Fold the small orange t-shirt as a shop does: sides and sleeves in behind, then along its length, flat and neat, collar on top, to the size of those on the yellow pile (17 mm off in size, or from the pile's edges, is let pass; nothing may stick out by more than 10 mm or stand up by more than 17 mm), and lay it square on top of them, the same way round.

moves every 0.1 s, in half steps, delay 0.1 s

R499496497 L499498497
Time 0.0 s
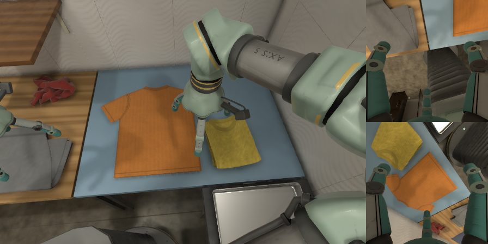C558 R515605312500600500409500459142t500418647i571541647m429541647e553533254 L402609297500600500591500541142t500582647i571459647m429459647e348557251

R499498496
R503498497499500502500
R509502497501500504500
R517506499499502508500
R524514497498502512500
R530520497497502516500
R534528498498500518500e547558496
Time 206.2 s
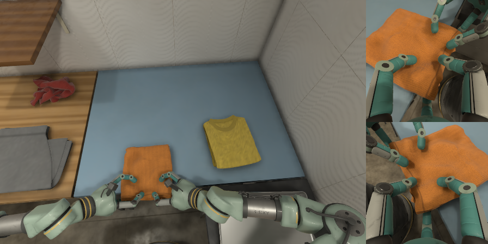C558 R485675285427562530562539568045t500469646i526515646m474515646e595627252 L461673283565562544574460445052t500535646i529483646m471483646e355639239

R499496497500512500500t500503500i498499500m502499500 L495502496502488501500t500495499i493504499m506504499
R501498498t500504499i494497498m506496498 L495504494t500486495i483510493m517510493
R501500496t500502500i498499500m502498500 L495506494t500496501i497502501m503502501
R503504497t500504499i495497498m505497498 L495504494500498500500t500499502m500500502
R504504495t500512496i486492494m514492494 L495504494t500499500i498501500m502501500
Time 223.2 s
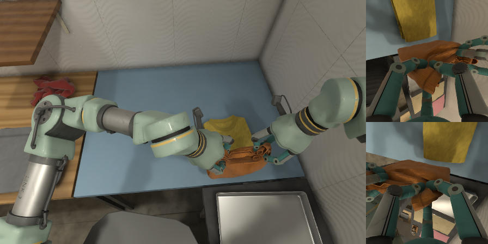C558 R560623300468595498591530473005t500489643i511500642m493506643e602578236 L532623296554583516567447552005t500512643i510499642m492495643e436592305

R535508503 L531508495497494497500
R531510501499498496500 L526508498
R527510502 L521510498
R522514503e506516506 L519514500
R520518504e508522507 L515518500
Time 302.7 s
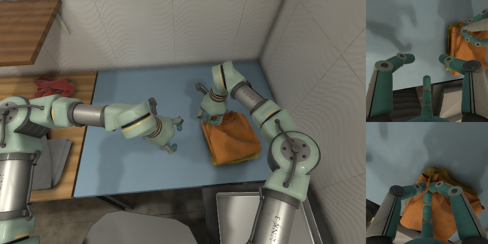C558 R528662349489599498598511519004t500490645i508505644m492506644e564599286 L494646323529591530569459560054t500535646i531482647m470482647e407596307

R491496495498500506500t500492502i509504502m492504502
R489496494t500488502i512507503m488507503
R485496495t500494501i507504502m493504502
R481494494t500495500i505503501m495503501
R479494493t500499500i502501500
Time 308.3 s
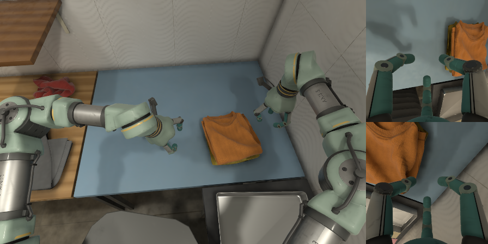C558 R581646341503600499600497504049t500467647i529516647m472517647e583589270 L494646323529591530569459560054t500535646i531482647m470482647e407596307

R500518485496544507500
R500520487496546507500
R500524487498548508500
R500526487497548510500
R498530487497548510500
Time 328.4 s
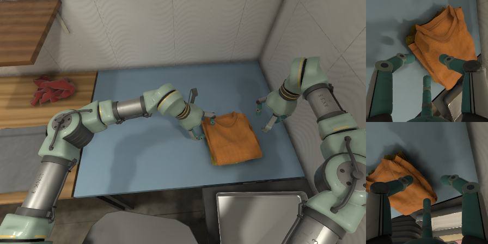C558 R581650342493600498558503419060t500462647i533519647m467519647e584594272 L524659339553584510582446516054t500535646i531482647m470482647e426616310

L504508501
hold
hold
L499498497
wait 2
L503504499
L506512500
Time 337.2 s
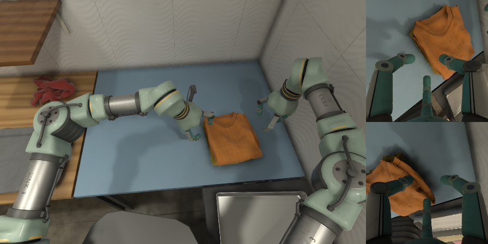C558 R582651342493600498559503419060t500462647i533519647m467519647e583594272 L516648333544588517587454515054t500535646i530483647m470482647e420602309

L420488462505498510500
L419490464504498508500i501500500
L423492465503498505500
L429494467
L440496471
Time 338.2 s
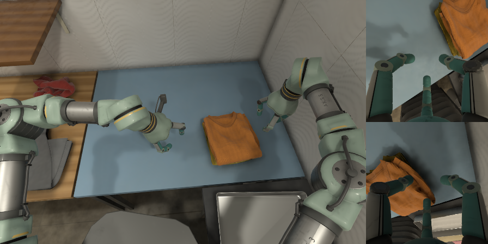C558 R582651342493600498559503419060t500462647i533519647m467519647e583594272 L494646323537590521590459515054t500535646i531483647m470482647e402598307

hold
R497504495502498501500
R498512493501496503500
R499522491501492504500
R499528491500490506500
R498532493500488506500
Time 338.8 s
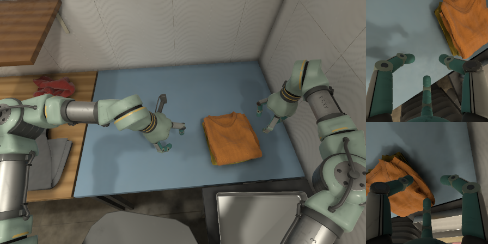C558 R582653342491600498561504421060t500462647i533519647m467519647e585596271 L494646323537590521590459515054t500535646i531483647m470482647e402597307

R498534493500488506500
R496534492500488506500
R495532494500488506500
R495528496501490504500
R495526496501492504500
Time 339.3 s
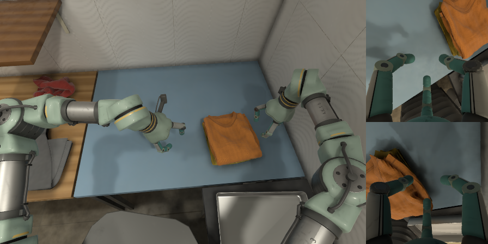C558 R582661341487599497567507426060t500462647i533519647m467519647e586601271 L494646323537590521590459515054t500535646i531483647m470482647e402598307

R493522496
R489522494
R485520495
R481516494
R481510494
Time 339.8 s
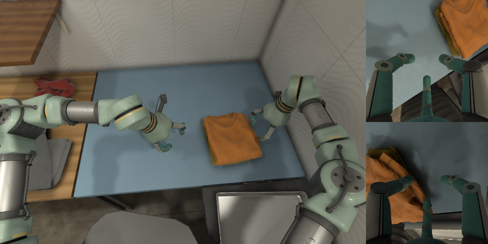C558 R581666340485599497569508428060t500462647i533519647m467519647e587604271 L494646323537590521590459515054t500535646i531483647m470482647e402598307

R479504493
R479500493
R479498493
R481498494
R481498494
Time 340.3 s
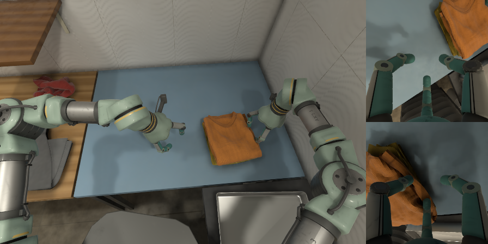C558 R577667340485599497569508428059t500462647i533519647m468519647e588604270 L494646323537590521590459515054t500535646i531483647m470482647e402598307

R480498496
R480496496
R483496495
R485496495
R489496494
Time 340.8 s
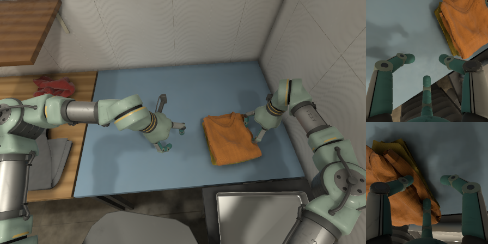C558 R574667339485599497569508428059t500462647i533519647m468519647e589604270 L494646323537590521590459515054t500535646i531483647m470482647e402598307

R493494496m499501500
R495490496
R497486497
R501480498
R504478499
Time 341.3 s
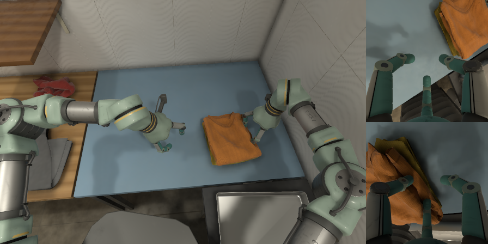C558 R573666339485599497569508428060t500462647i533519647m467519647e589603270 L494646323537590521590459515054t500535646i531483647m470482647e402598307

R512478502
R516480501
R525482502
R527480502
R526472504
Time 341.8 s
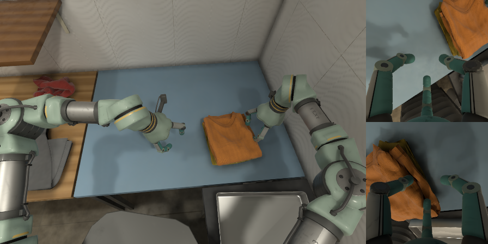C558 R576663340485599497569508428060t500462647i533519647m467519647e588601270 L494646323537590521590459515054t500535646i531483647m470482647e402598307

R520464502
R512456502
R505454497
R501466498
hold
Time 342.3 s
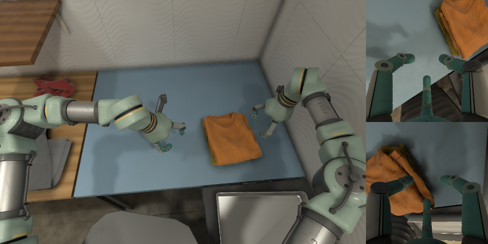C558 R580656340485599497569508428060t500462647i533519647m467519647e586598271 L494646323537590521590459515054t500535646i531483647m470482647e402597307

R497492497
R497496497
hold
hold
R484494499501502496500
R470492501501502490500
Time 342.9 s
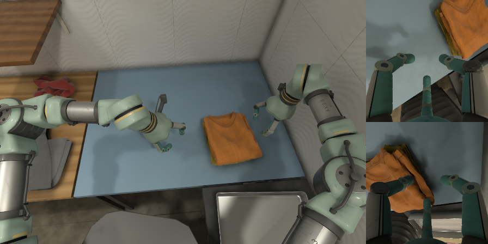C558 R580654340486599497569508428060t500462647i533519647m467519647e586597271 L494646323537590521590459515054t500535646i531483647m470482647e402598307

R455492503502502486500
R448494505504504482500
R448498505504504480500
R450504505504504480500
R456510507504504480500
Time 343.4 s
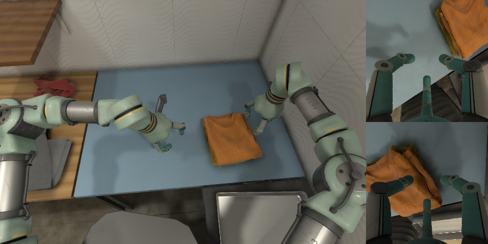C558 R571654342497600500568502426060t500462647i533519647m467519647e584594272 L494646323537590521590459515054t500535646i531483647m470482647e402598307

R460514506504504480500
R468516507503504484500
R475518505502504488500
R485524501
R492530499
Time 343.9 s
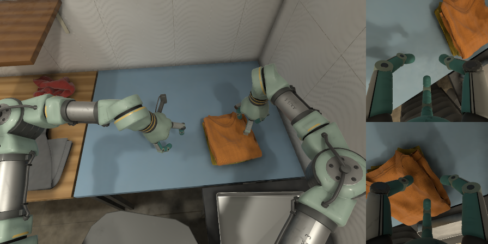C558 R565658344508600502566496425060t500462647i533519647m467519647e580595275 L494646323537590521590459515054t500535646i531483647m470482647e402597307

R499530497501500498500
R503528499
R504520499
R507512498
R508504501
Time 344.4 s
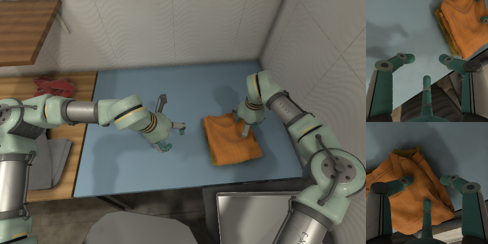C558 R566664344509600502565495424060t500462647i533519647m467519647e581598275 L494646323537590521590459515054t500535646i531483647m470482647e402597307

R509500499
R508498501
R509496499
R506490500m501500500
R504480499
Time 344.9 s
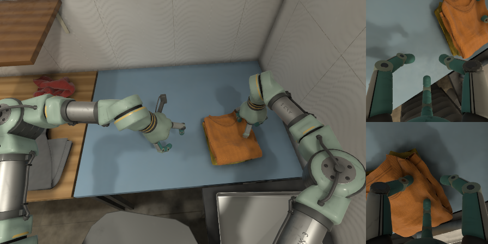C558 R568664344509600502565495425060t500462647i533519647m467519647e581598275 L494646323537590521590459515054t500535646i531483647m470482647e402597307

R501468498m501499500
R497458497
R489460488502506501500
R483466482503514503500
R476472471505522504500
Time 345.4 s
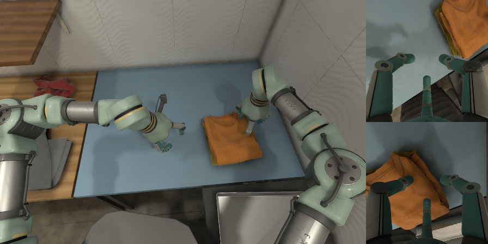C558 R567657343508600502564496423059t500462647i533519647m467519647e581595274 L494646323537590521590459515054t500535646i531483647m470482647e402597307

R471476466505528506500
R467480460506532506500
R463484457506536506500
R461490456506538506500
R460498456506538506500
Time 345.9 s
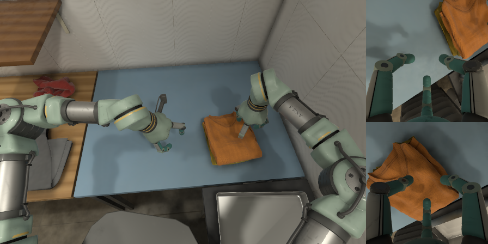C558 R561654336505600505545502411059t500462647i533519647m468519647e587593268 L494646323537590521590459515054t500535646i531483647m470482647e402598307

R461506458506536506500
R462512461506532506500
R467516464507528504500
R472518470505524504500
R482524477503516503500
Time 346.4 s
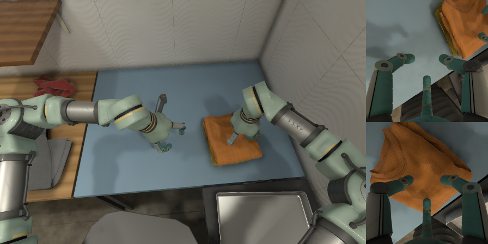C558 R554657328503600509523508403059t500462647i533519647m467519647e591596265 L494646323537590521590459515054t500535646i531483647m470482647e402598307

R490530486
R496532492
R498530493
R499522491
R500514487
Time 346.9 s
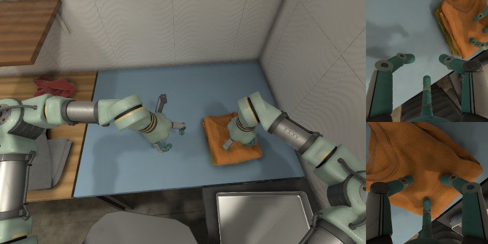C558 R552663326502600509519509402059t500462647i533519647m468518647e593600264 L494646323537590521590459515054t500535646i531483647m470482647e402598307

R500504485m500501500
R502498486
R501486490m499501500
R500472494m499501500
R499452497
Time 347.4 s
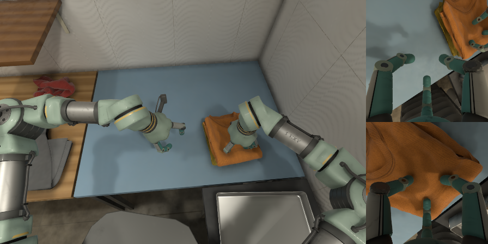C558 R553663324502600509520509402060t500462647i533519647m467519647e594599263 L494646323537590521590459515054t500535646i531483647m470482647e402598307

R499440502
R499450502
R500468500
hold
hold
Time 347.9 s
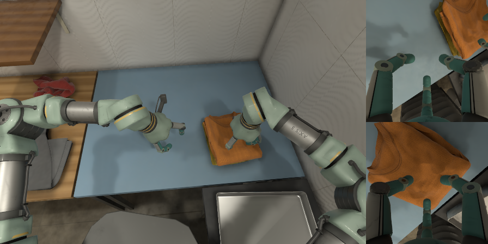C558 R553655325502600509520509402060t500462647i533519647m467519647e593595262 L494646323537590521590459515054t500535646i531483647m470482647e402598307

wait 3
R499488502498498499500t500492500i507504500m493504500
R503476505498496499500t500484500i515509500m486508500
R507464511496492499500t500479500i519511500m482510500
R513458512497490497500m486508500
R516454516497488497500
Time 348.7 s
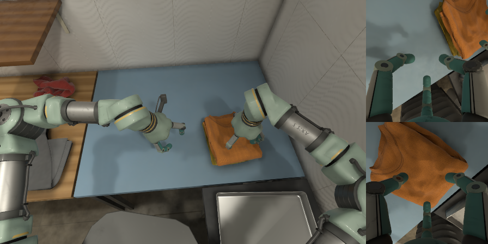C558 R554651326502600508522507403094t500444647i548527647m453527647e592592263 L494646323537590521590459515054t500535646i531483647m470482647e402598307

R519452519497488497500
R522452524496488499500
R527454527494486498500
R530456531494486498500
R534458532495486496500
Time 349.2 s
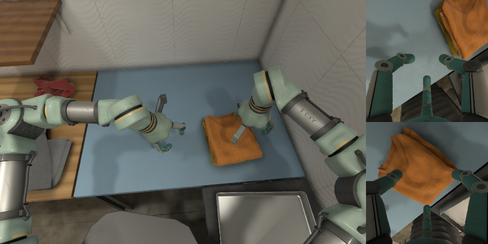C558 R559642331503600505531504405104t500440647i552530647m448530647e588587265 L494646323537590521590459515054t500535646i531483647m470482647e402598307

R537462535497486497500
R539466535497486497500
R542470539497486497500
R543474537495488496500
R543478537497490497500
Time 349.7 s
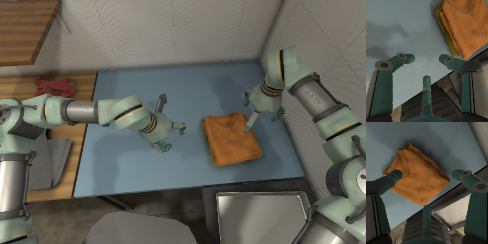C558 R567636339504600502540500409104t500440647i552530647m448530647e581583269 L494646323537590521590459515054t500535646i531483647m470482647e402598307

R539484535
R536486532500496500500
R531490527
R520492517
hold
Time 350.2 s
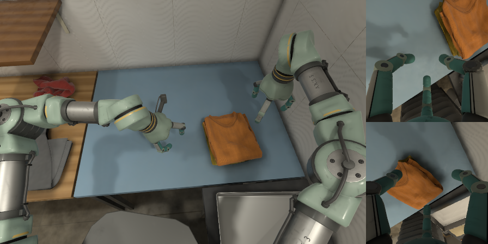C558 R576633346505600501544499410104t500440647i552530647m448530647e573584275 L494646323537590521590459515054t500535646i531483647m470482647e402597307

hold
hold
hold
R499496496t500492500i507504500m493504500 L497496497t500509500i507496500m493496500
R498494493t500484500i514508500m486508500 L495492496t500517500i514492500m485492500
R498492493t500482501i517510500m482510500 L494490494t500524500i520488500m479488500
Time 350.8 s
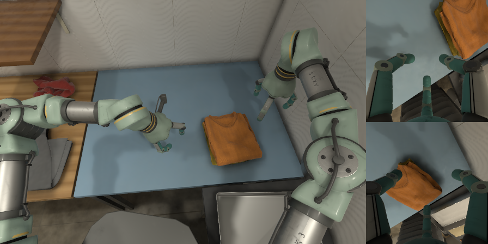C558 R576633347505600501544499410112t500435647i556532647m444532647e573584276 L494646323537590521590459515061t500539647i533481647m467481647e402597307

R497490491t500488500 L494488494t500526500i523486500m476486500
R497488491t500492499 L492486491t500527500i524486500m476486500
R497488491 L492486493499500502500t500522500i522488499m479488499
R497488491502500501500t500498500 L490484491i514492499
R495488488 L490484493t500506500
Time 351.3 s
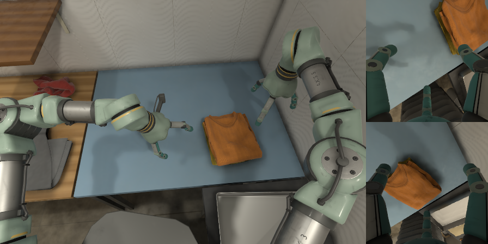C558 R576631346505600501544499410142t500417646i571541647m428541647e573583274 L492643322537591521590460515140t500578647i567461647m433461647e401596306

R495486488t500501500 L490484491m498499500
R495486488 L490482491501500503500
R495484488 L490482491
R495486488503500499500 L490480491
R497486489 L490482491499500502500
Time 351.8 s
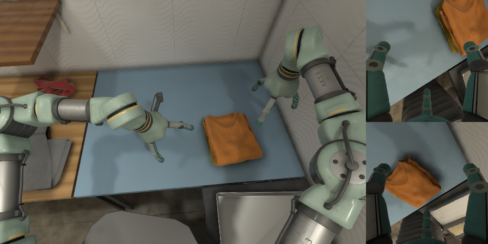C558 R576629344505600502544500410142t500418647i571541647m428541647e575581272 L491640320536591521591461515142t500582647i571459646m429459647e400593305

R497486489 L488480490
R495484488 L488480490
R496484486 L488480490
R496482486502500501500 L489480488499500502500
R496484486 L489480488
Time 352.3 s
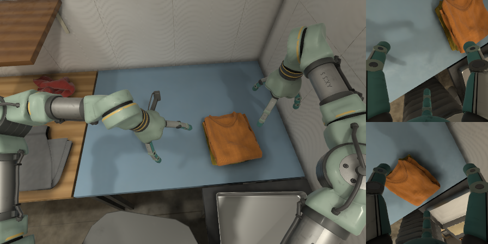C558 R576626342505600503544501410142t500418647i571541647m428541647e577579270 L489637319535591521591462515142t500582647i571459646m429459647e398591304

R495484488 L489480488
R497484489 L488480490499500502500
R495484488 L488480490
R495484488502500501500 L488480490
R495484488 L488480490499500502500
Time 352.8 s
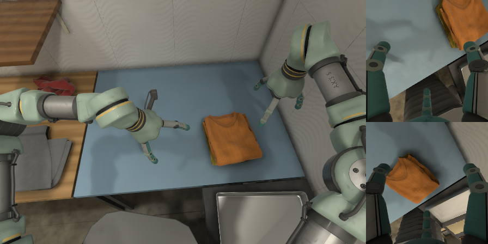C558 R575624340505600504544501410142t500418647i571541647m428541647e578577268 L487633317534592520592463515142t500582647i571459646m429459647e397588303

R497484489 L490480491
R497486489 L490482491
R497486489 L490482491
R497486489502500501500 L488484490499500502500
R497486489 L490482491
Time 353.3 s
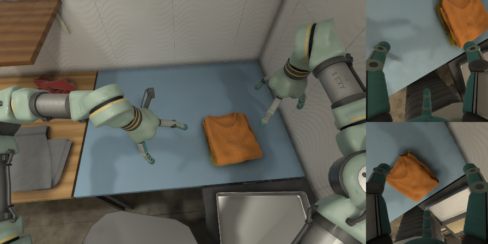C558 R575621338504600505544502410142t500418647i571541647m428541647e579576266 L485630315533592520592464515142t500582647i571459646m429459647e396585301

R497486489 L490484491
R497488491 L492484491
R497488491 L492486493
R496490492 L492486493
R496490492 L492488493499500502500
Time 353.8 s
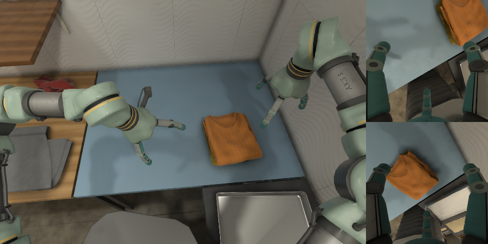C558 R575619337504600505544503410142t500418647i571541647m428541647e580575264 L484627314532593520592465515142t500582647i571459646m429459647e395584300

R496490492503500499500 L494488494
hold
hold
hold
hold
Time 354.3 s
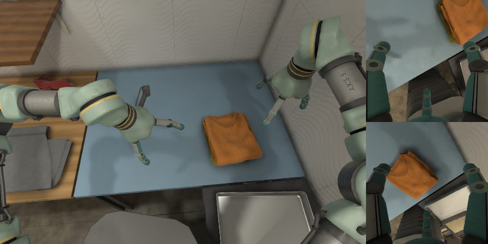C558 R575618336504600506544504410142t500418647i571541647m428541647e581574264 L483626313531593519593466516142t500582647i571459646m429459647e395582300

hold
hold
hold
hold
hold
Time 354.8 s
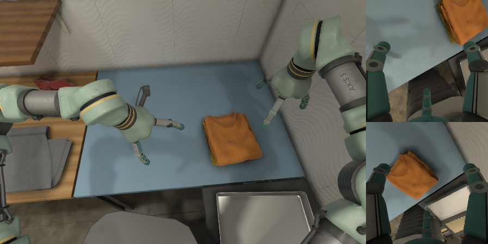C558 R575618336504600506544504410142t500418647i571541647m428541647e581574264 L483626313531593519593466516142t500582647i571459646m429459647e395582300

hold
hold
hold
hold
hold
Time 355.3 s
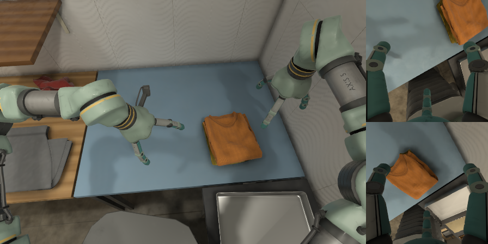C558 R575618336504600506544504410142t500418647i571541647m428541647e581574264 L483626313531593519593466516142t500582647i571459646m429459647e395582300

done
